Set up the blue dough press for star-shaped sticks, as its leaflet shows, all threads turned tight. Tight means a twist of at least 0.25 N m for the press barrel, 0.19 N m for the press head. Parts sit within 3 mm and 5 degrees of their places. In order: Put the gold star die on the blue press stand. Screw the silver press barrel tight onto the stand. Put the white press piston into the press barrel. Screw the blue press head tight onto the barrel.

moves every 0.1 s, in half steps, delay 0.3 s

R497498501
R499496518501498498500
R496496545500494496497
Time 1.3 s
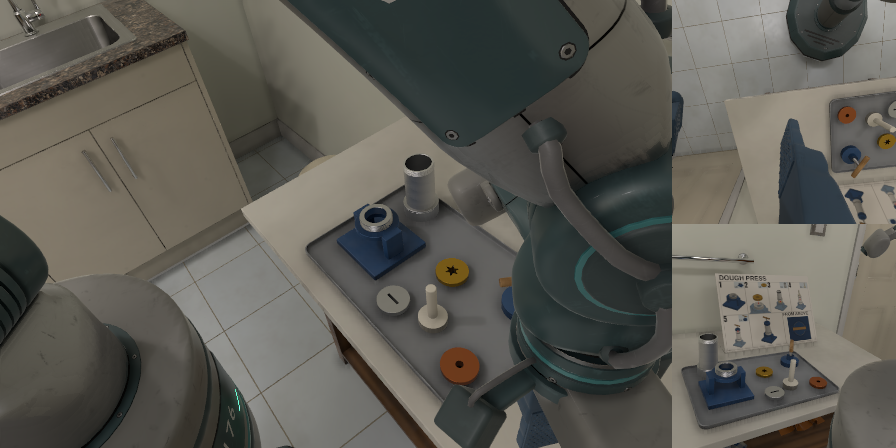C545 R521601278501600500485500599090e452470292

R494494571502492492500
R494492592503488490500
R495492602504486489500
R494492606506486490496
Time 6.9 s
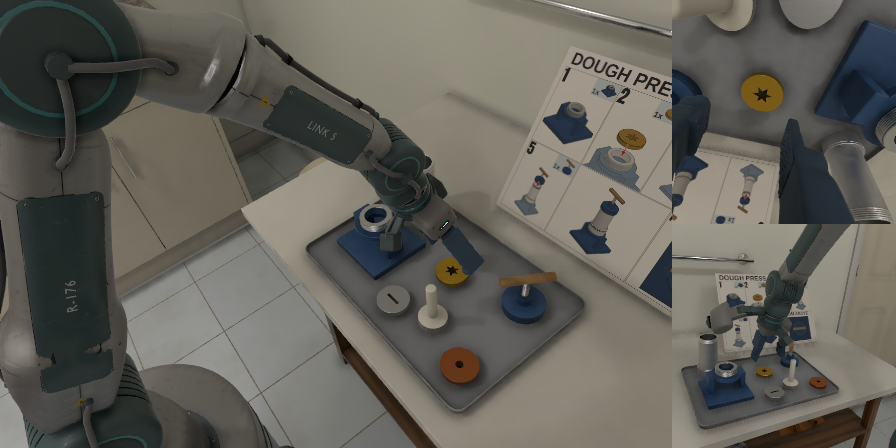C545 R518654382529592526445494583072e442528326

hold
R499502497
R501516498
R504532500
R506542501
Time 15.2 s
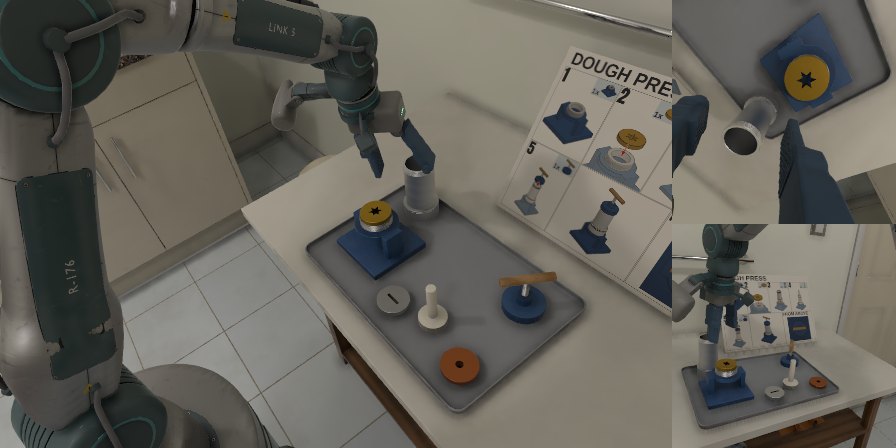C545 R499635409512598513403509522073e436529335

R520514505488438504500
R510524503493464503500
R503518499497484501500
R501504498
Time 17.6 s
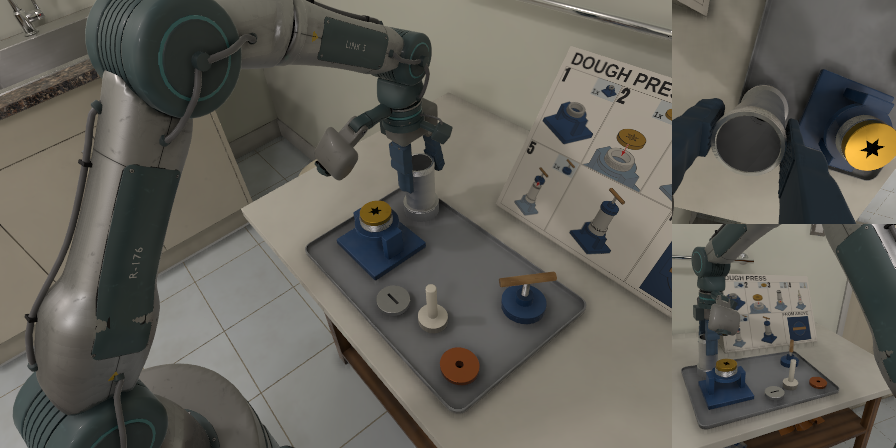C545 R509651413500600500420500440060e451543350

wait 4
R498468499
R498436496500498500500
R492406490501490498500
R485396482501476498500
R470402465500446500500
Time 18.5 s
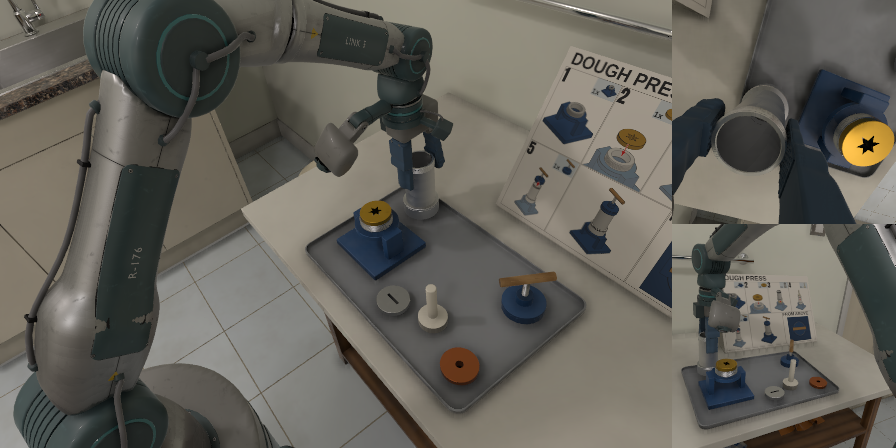C545 R509648413499600500420499440060e451543350

R456424445499418502500
R447454433500402500500
R445480429500396500500
R445494429497394501500
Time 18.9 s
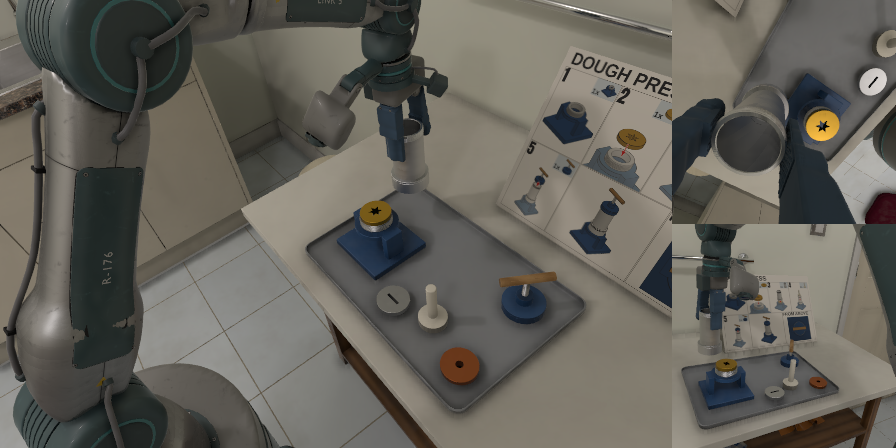C545 R504628408499600500442500419060e444535342

R447496433497398501500
R455496443500416500500
R466496456500438500500
R481496477500466500500
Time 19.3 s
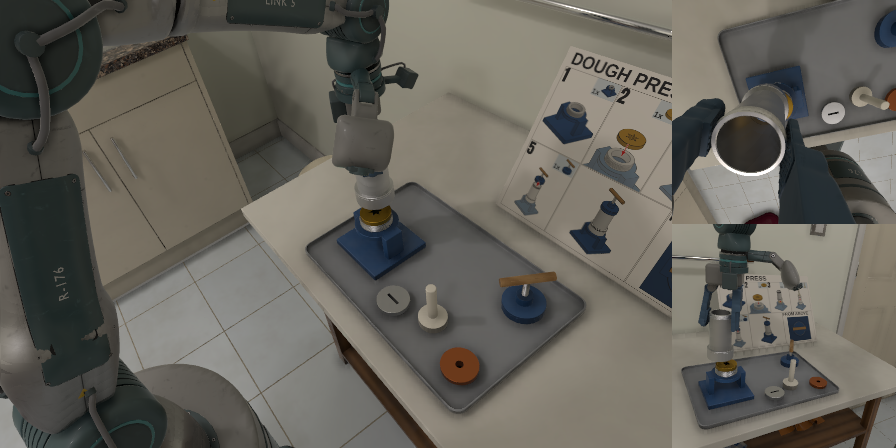C545 R493624393500600499517499401060e433527330

hold
R499496497
hold
hold
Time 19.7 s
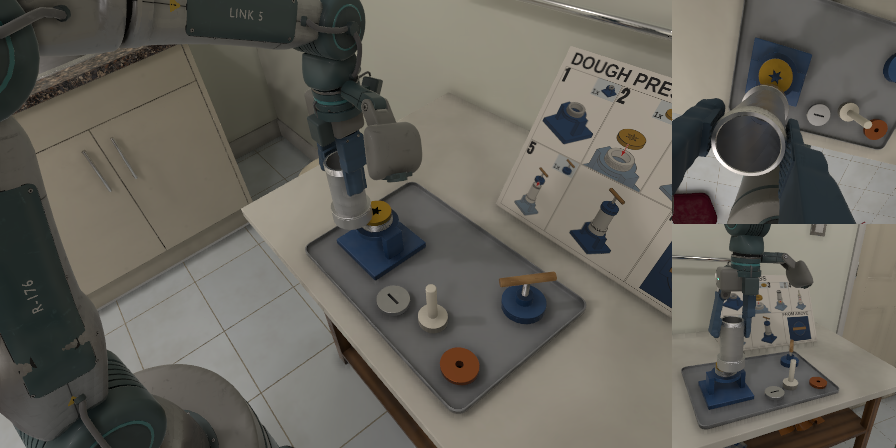C545 R487624386500600499553499415060e427523322

hold
R512496507
R527498517
R537500520
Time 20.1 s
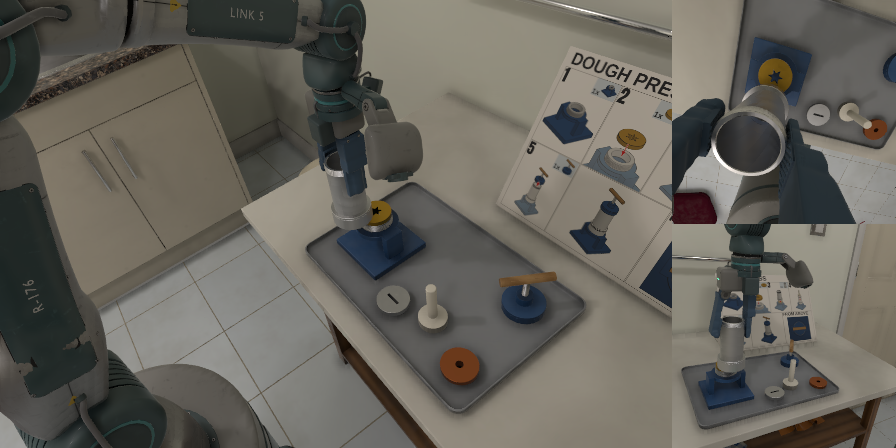C545 R487624386500600499553499415060e427523322

R537502520
R526508515503500499500
R514514508
R503508502
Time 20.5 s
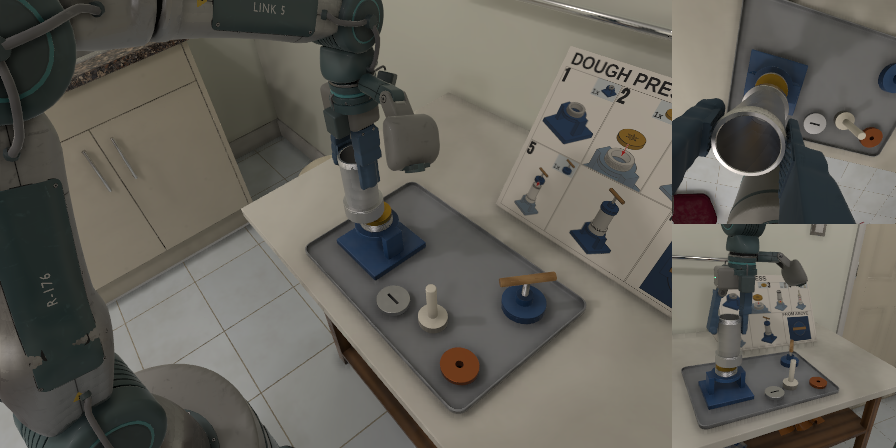C545 R492625389500600498553499415060e431525326

hold
hold
hold
R499504497
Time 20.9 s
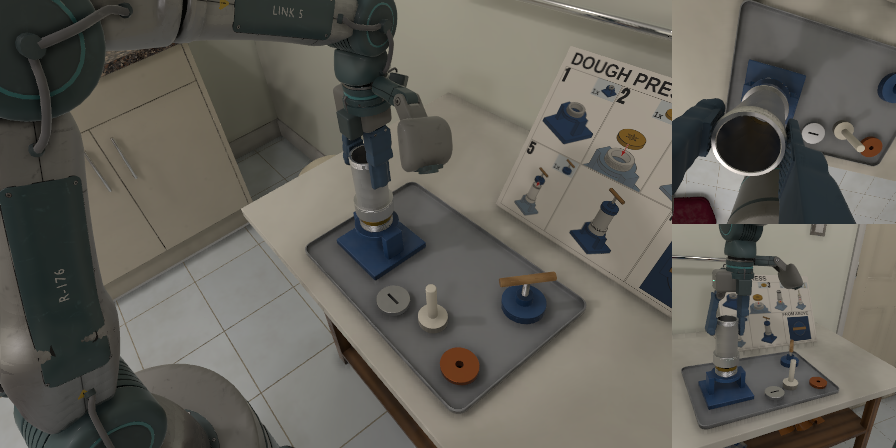C545 R496627392500600499553499415060e434527329

R499514497
R499516497
R498514499
R498512499
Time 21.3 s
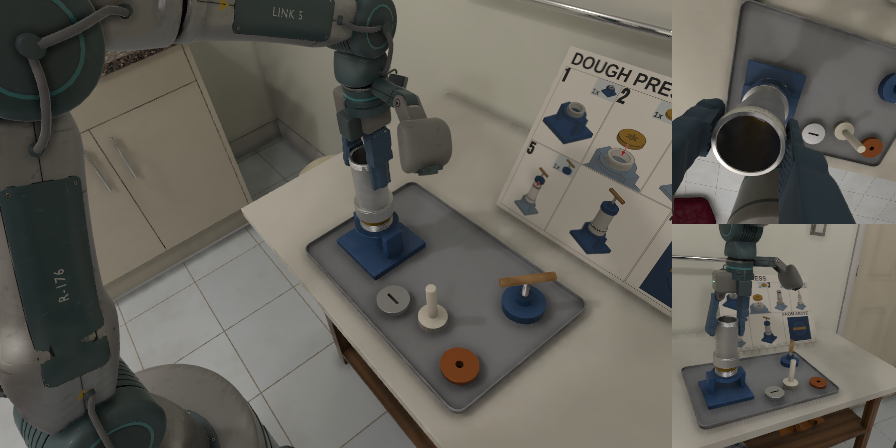C545 R496628392500600499553499415060e434527329

R499508497
R499502497
hold
hold
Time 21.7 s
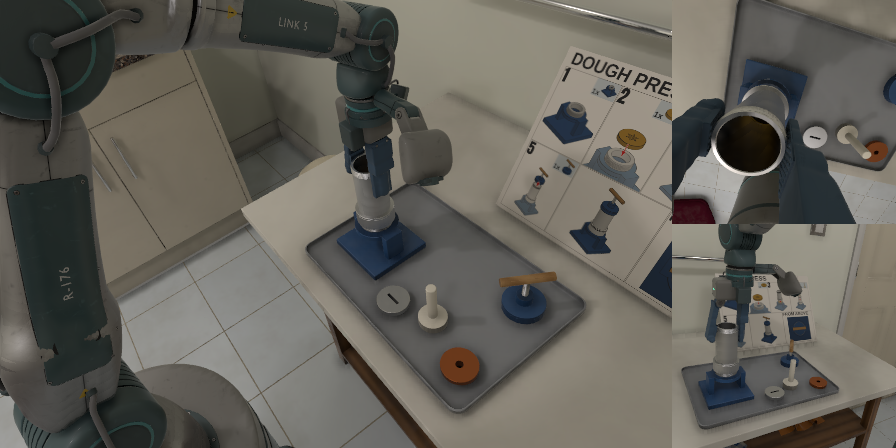C545 R496632392500600499553499415060e435527330

hold
R501498498
hold
R501500498
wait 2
R490500494499550502500
R477500491499600502500
R473500495499618502500
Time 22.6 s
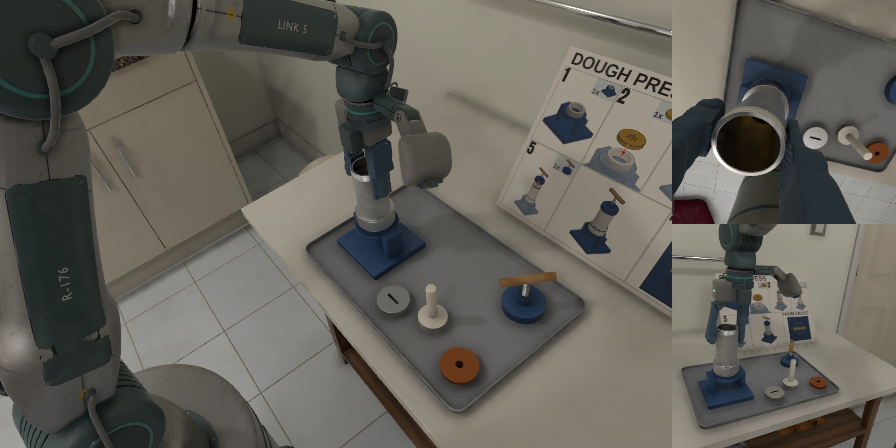C545 R496633392500600499553499415060e436527330

R472500500499618502500
R474500508499618502500
R477500512499618502500
R480500518499620502500
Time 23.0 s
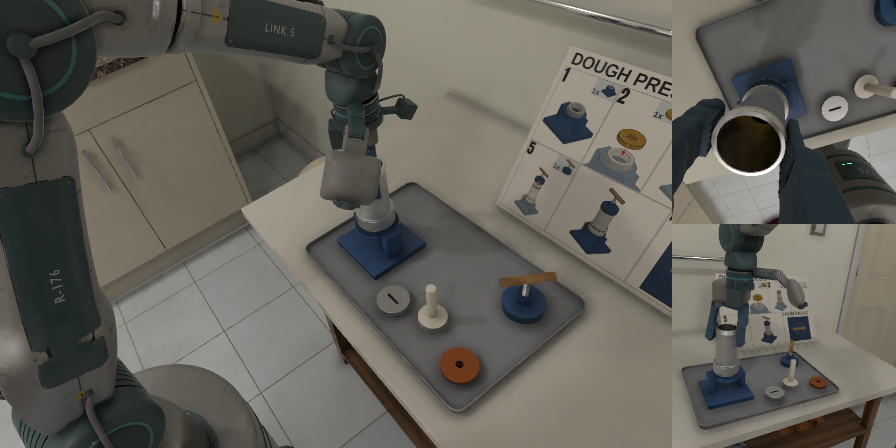C545 R491633391500600500487500401060e433526329

R485500521501620503500
R490500524501618503500
R496500526502618501500
R502500527502618501500
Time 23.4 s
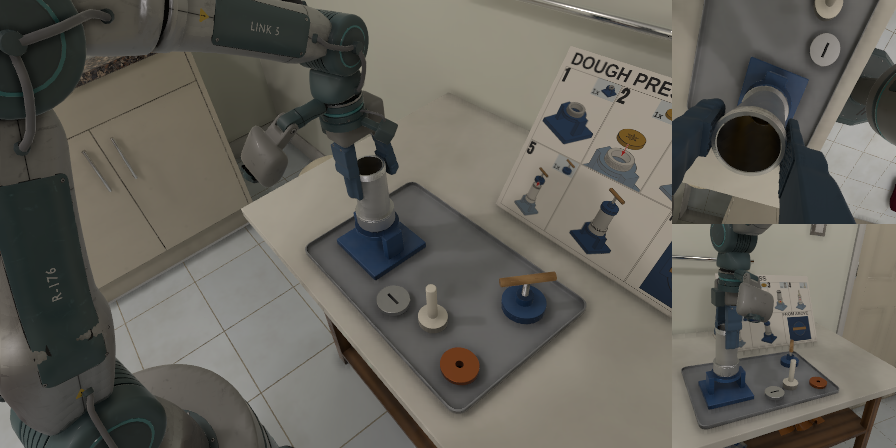C545 R486633394500600500414500449060e431526329

R508500526502618501500
R514500523502618501500
R519500519501616498500
R524500514501616498500
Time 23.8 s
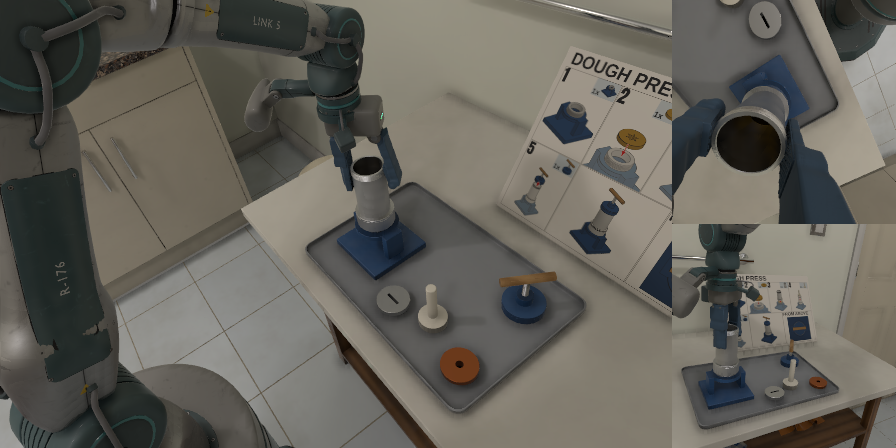C545 R486633400500600500406500535060e432527332

R527500509501618498500
R529500501499618497500
R530500497498616499500
R528500489498616499500
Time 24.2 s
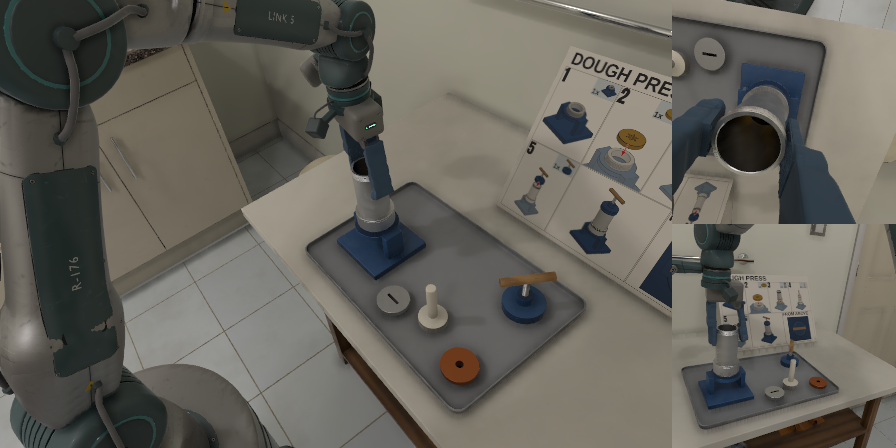C545 R490633404500600501468499595060e435529336

R526500483497618498500
R522500478497618498500
R518500474496618500500
R510500471496618500500
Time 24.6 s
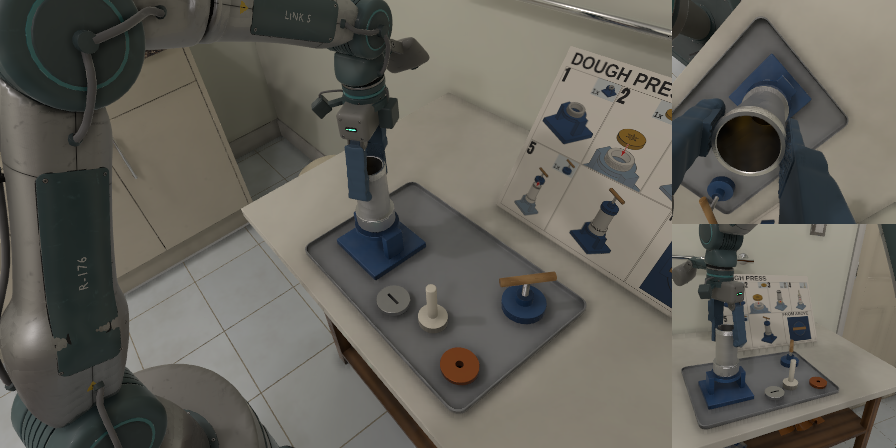C545 R496633403500600502553498585060e438530337

R504500470496618500500
R498500468496616502500
R493500473496608502500
R492500481496568502500
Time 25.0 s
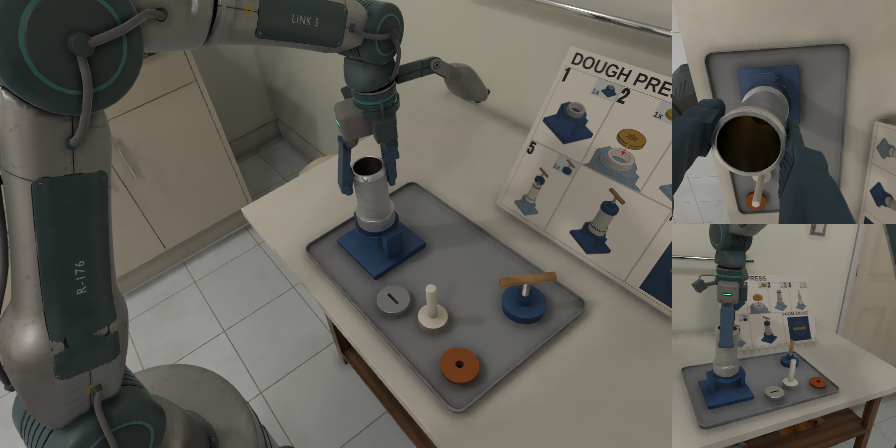C545 R499633399501600501598498522060e439530335

R496500491496526502500
hold
hold
R499500497499500502510
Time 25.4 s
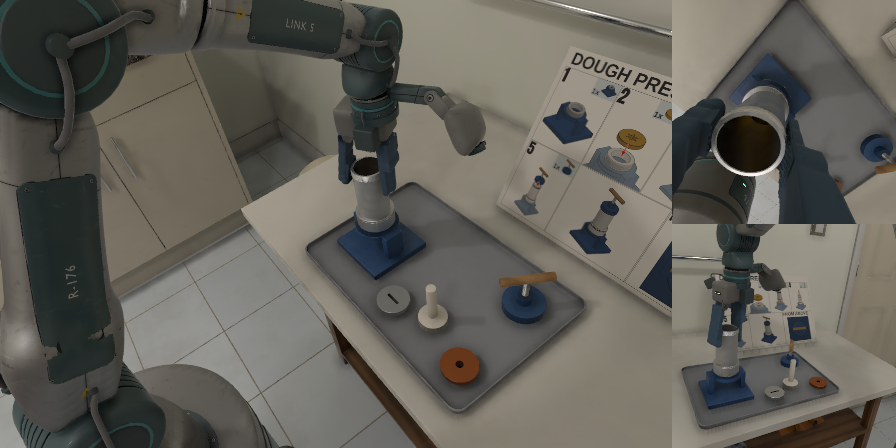C545 R499633394502600500587499451060e437528332

R499500497499500502508
hold
hold
R498496499500492500500
R504496509500452500500
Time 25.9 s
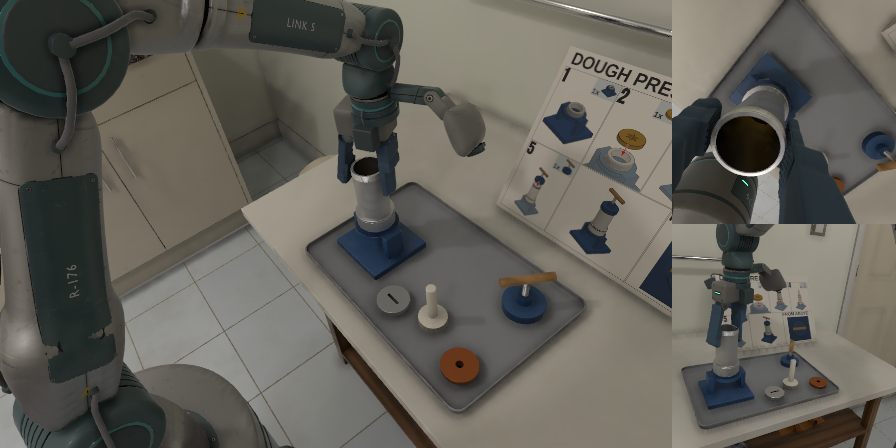C545 R499634394501600500587499450070e437529332

R509498520500410500500
R506498525502390501500
R498498527502386501500
R489496526502386501500
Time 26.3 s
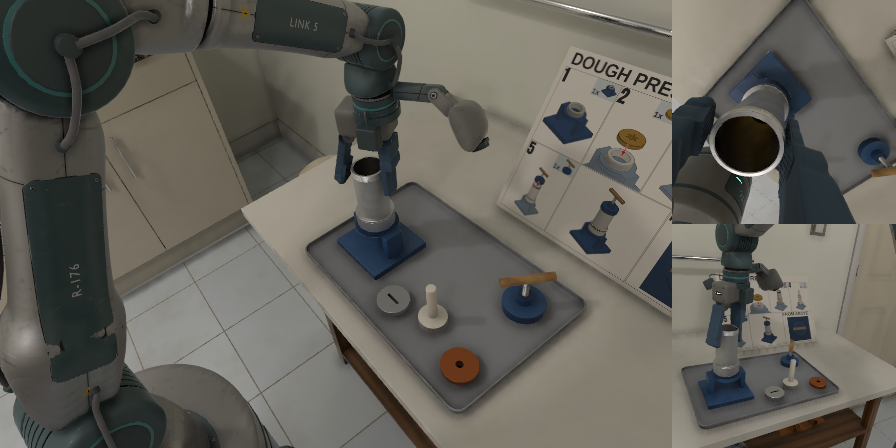C545 R499634395501600499593499464068e438529333

R484498523502386501500
R479498520503386499500
R476498516503388499500
R472496509502388501500
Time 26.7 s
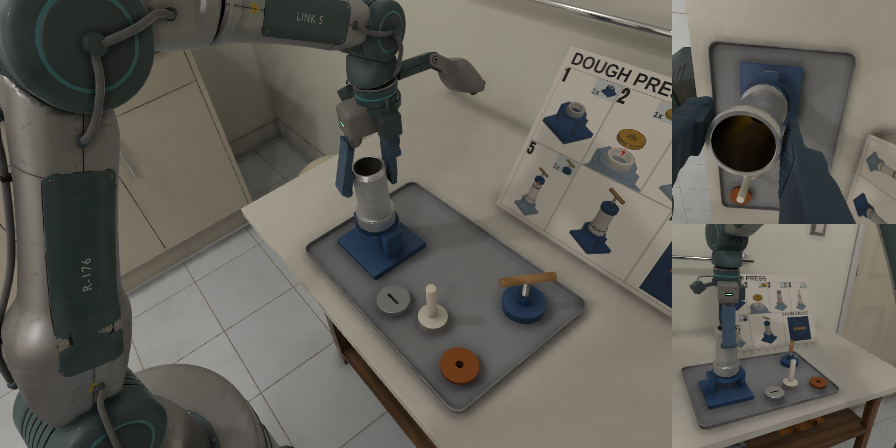C545 R499634401501600499589500546068e440531337

R470496503501386503500
R469496498502386501500
R470498491502388501500
R472498485501388503500
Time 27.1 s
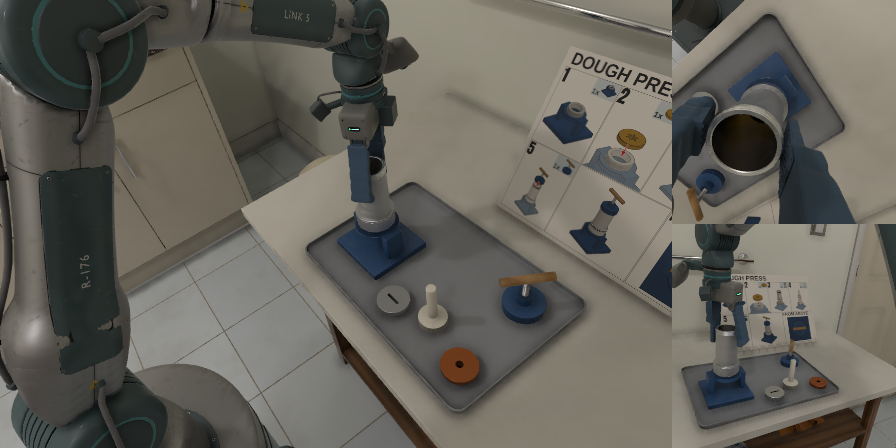C545 R495634405501600500523500597068e437531338

R475498480501388503500
R480496474501386503500
R485496470501386503500
R491498469499388502500
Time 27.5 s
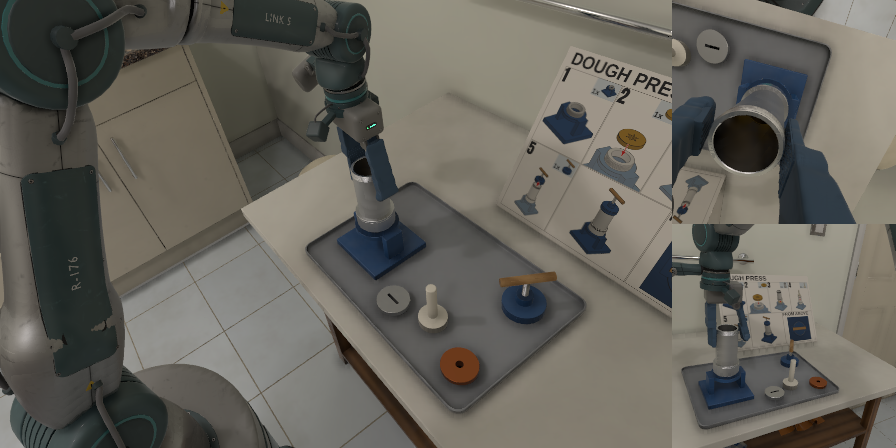C545 R488634404501600501441500580068e434529335

R497498470500388500500
R504498470500386500500
R510496471500386500500
R515498474499388502500
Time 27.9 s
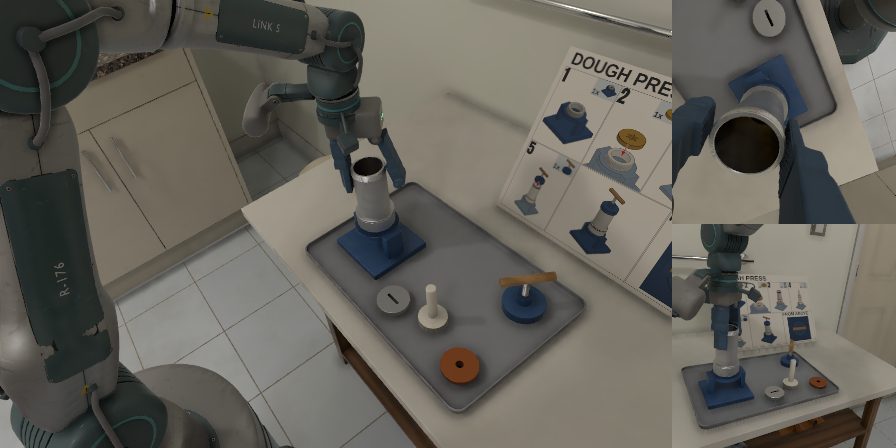C545 R485634398499600501400499507068e431526331

R521498477499388502500
R525498482500386500500
R525496489501386498500
R525496497501388498500
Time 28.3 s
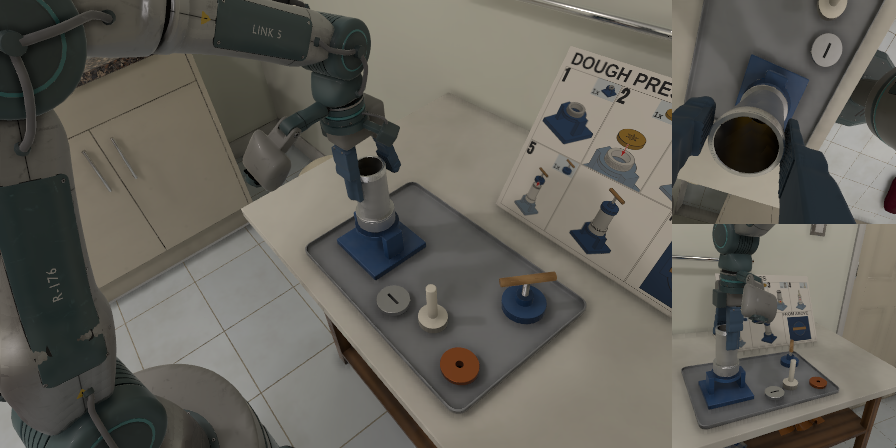C545 R487634392499600500430499429068e431526329

R526498504500394500500
R517498506500422500500
R508498502501456498500
R502496501501480498500
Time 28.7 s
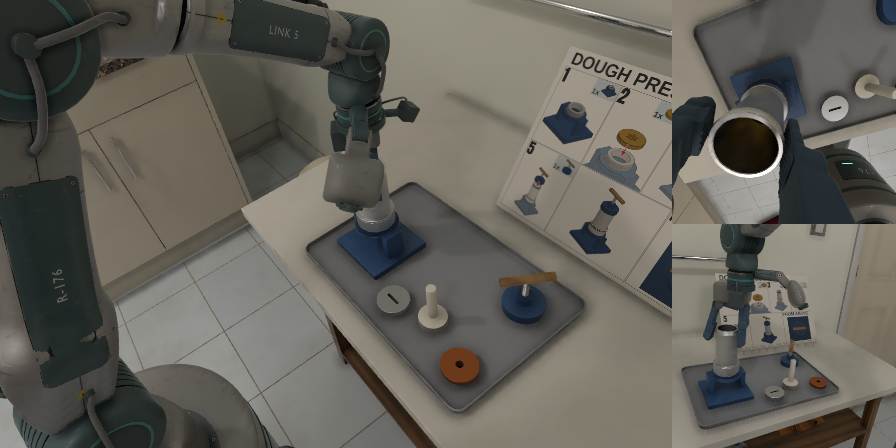C545 R492634390499600500498500400068e434527329

R500496500501492498460
R498498499501498498460
R499498497500500500460
R498498496500500500490
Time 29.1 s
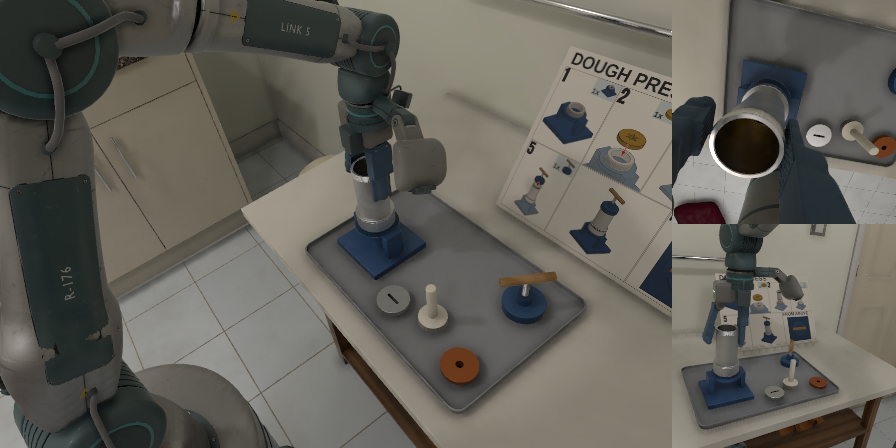C545 R496634391499600499548500412068e436528331

R496498495500508500490
R488498493498550499490
R477498491498594499500
R473498495498612499500
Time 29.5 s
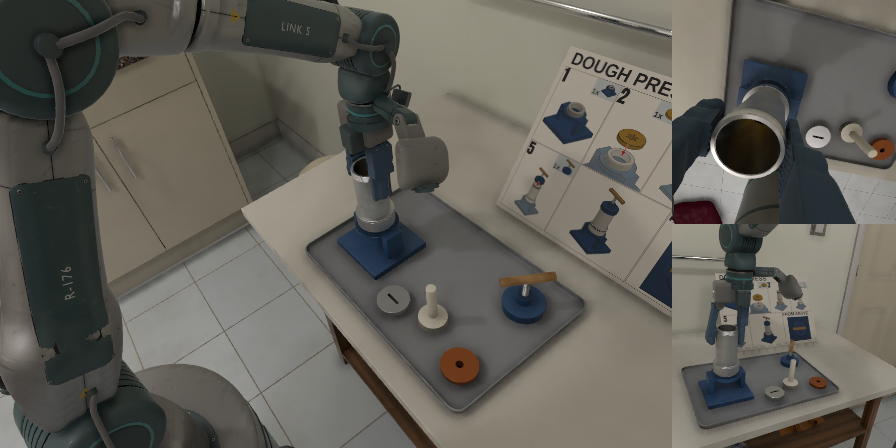C545 R496634392500600499549500413060e436528331

R471498501498614499500
R473498507497614501500
R474498512499614502500
R478498517499616502500
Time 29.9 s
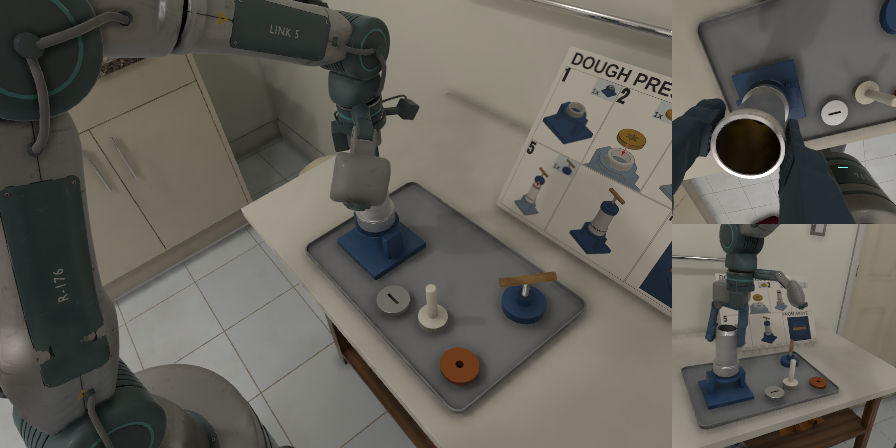C545 R492634391500600500492500400060e433526329

R482498522499616502500
R489498526499614502500
R495498527500614500500
R502498527502614501500
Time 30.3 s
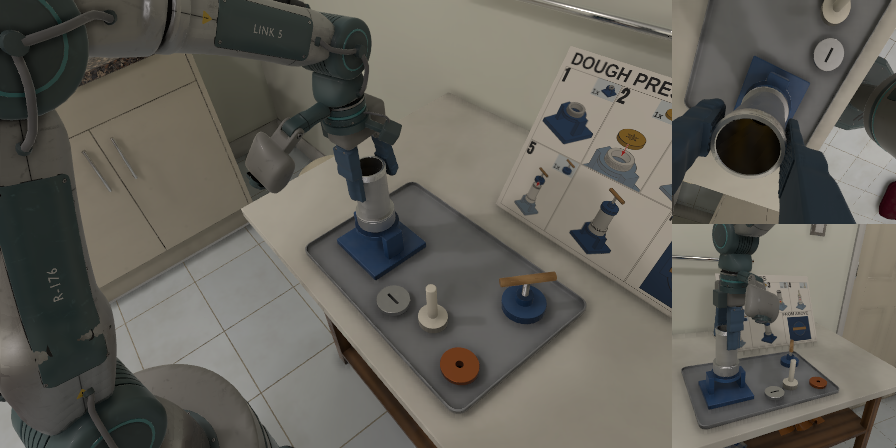C545 R487634393500600500418500442060e431526329

R510498527502614501500
R515498525501614498500
R520498521501616498500
R526498515501614498500
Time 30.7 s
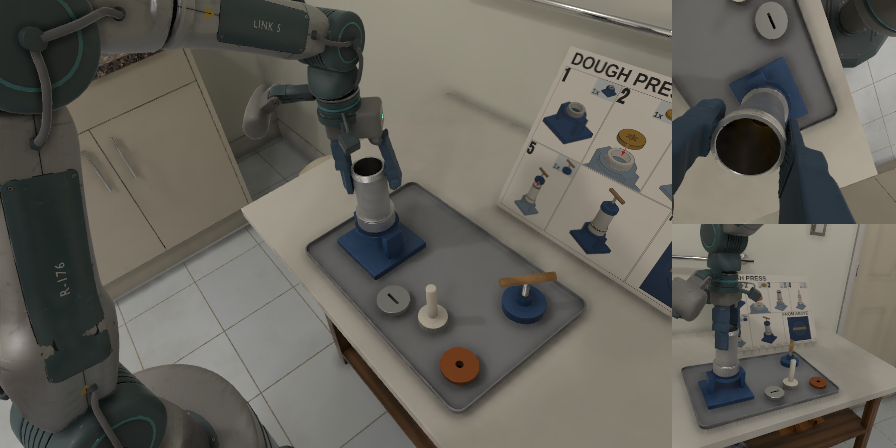C545 R486634399500600500404500526060e432527332

R529498510499614497500
R530498504499614497500
R532498498499614497500
R530498490497614498500
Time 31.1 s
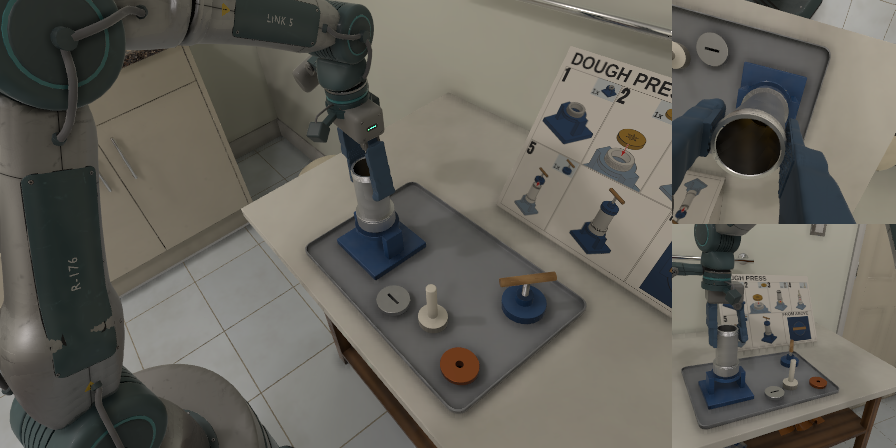C545 R489634404499600501459499591059e435529336

R528498484497614498500
R523498477497614498500
R519498472496616500500
R513498471496616500500
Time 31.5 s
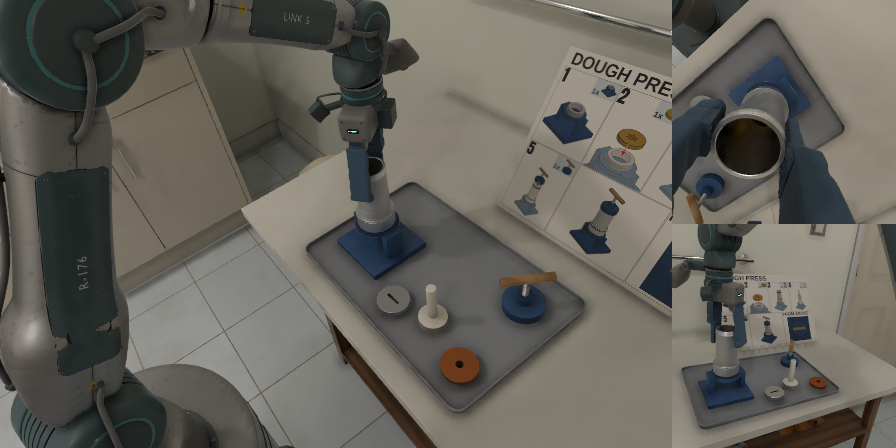C545 R495634404500600502544499590060e438531337

R508498467496614500500
R499498467495614501500
R494498468495606501500
R494498480496566502500
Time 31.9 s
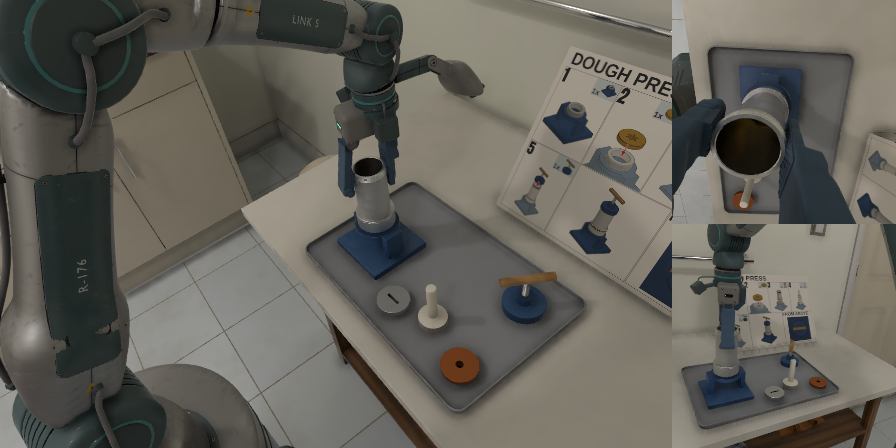C545 R499634400501600501597499523060e439530335

R497498489496522502500
hold
R499498495
R499498495499500502510
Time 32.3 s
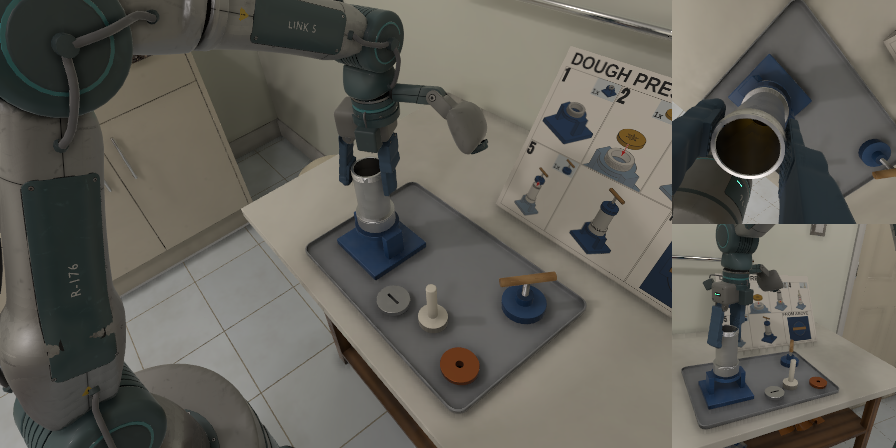C545 R499634395501600501588499453060e437529332

R499498495499500502508
hold
hold
R499496502499492502500
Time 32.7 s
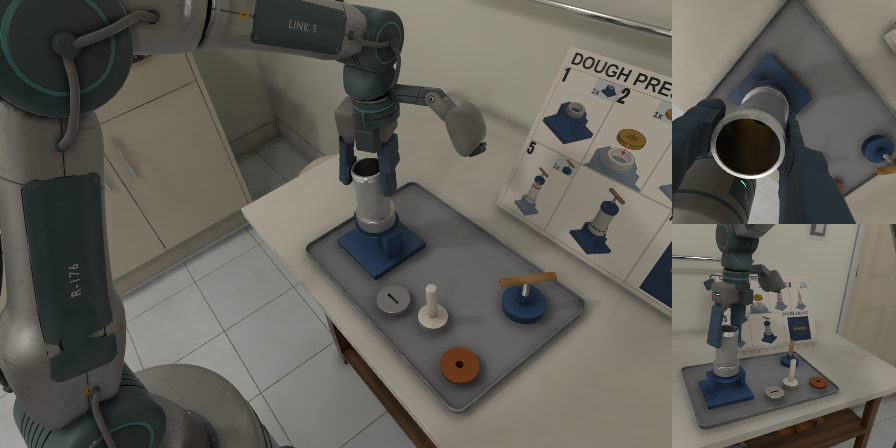C545 R499634394501600500587499451061e438529333

R504496509500452500500
R509498520500408500500
R506498525500390500500
R498498527502386501500
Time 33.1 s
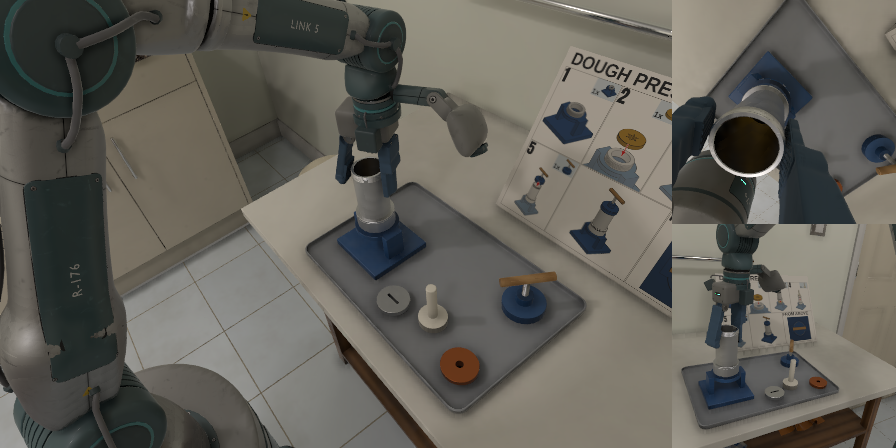C545 R499634394500600499588500453068e438529333

R487496525503386499500
R484498523503388499500
R479498520502388501500
R475498515502388501500
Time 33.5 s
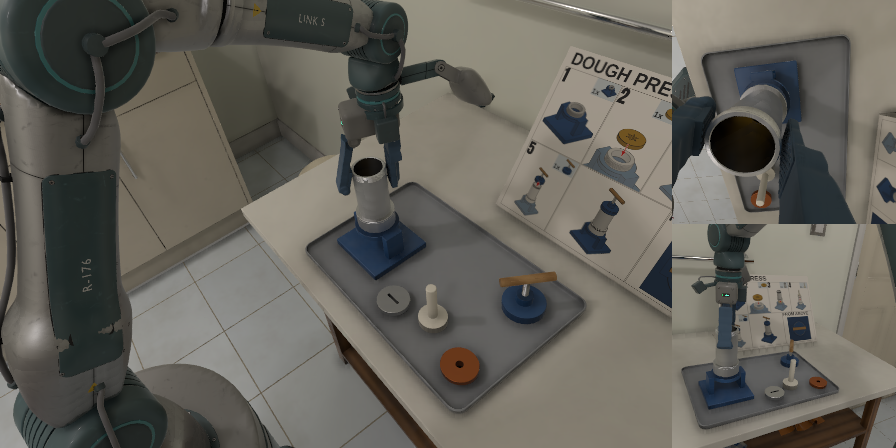C545 R500634399501600499599500517068e440531336

R472496509502388501500
R470496503502386501500
R470498496501386503500
R470496491501388503500
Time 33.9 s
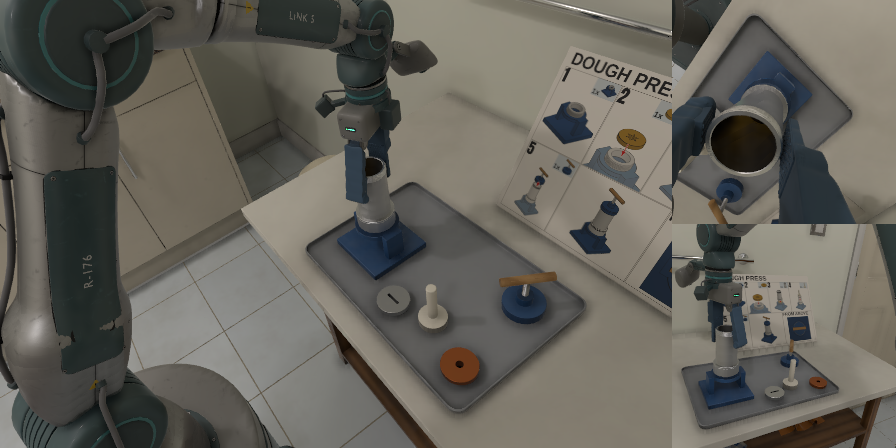C545 R496634404501600500542500591068e438531338

R472496485502388504500
R475498480501388503500
R480498474502388501500
R484496472502388501500
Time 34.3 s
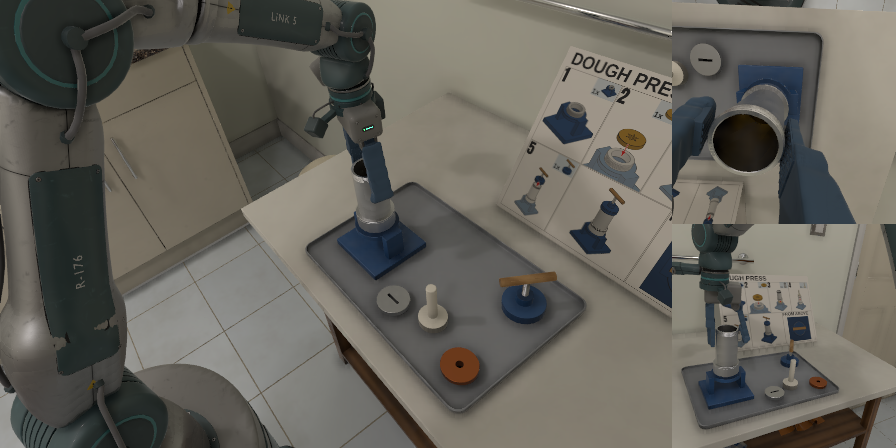C545 R490634404501600500458500591068e435529336

R492496467499388502500
R498498468499388502500
R504498470499388502500
R510498471500386500500
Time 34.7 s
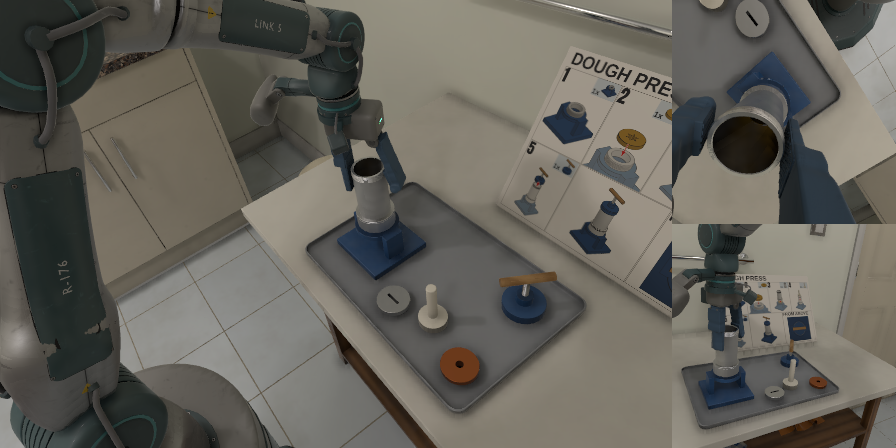C545 R485634400500600502404499528068e432527332

R515498474500386500500
R521496477500388500500
R525496482500388500500
R525498489500388500500
